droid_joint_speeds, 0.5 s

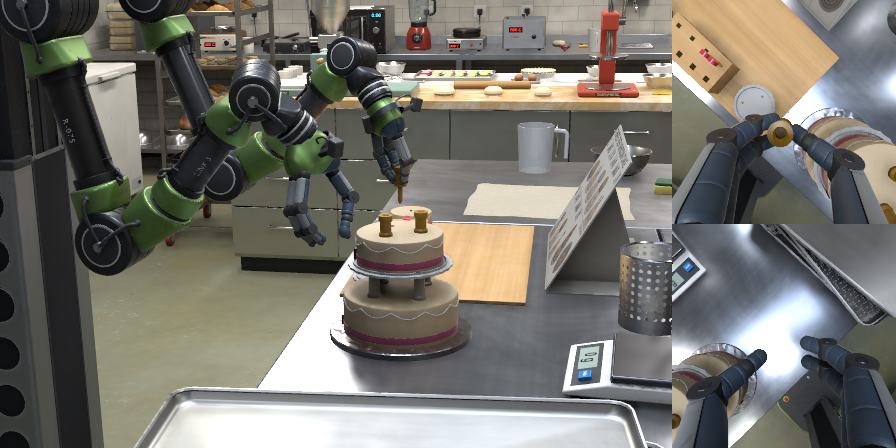R joints 6 8 133 23 -100 129, 520 -251 254, 26 -22 -94, -65 -76 0, 36, tips 0 -27 145, 12 26 147, -12 26 146. L joints -5 15 123 17 -100 136, 559 180 248, 20 21 -96, 62 -78 -5, 8, tips 0 13 145, 12 -13 147, -12 -11 146. Torso joints 690. Base. Camera 849 -1681 656, -21 94 -26, 98 21 -2

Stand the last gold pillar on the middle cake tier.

[0.00, 0.00, 0.00, 0.00, 0.00, 0.00, 0.71, 0.000, 0.000, 0.000, 0.000, 0.000, 0.000, 0.000, 0.000, 0.000, -0.49, 0.20, -0.21, -0.25, 0.05, 0.27, 1.00, 0.000, 0.000, 0.000, 0.000, 0.000, 0.000, 0.000, 0.000, 0.000, 0.000, 0.000, 0.000, 0.000]
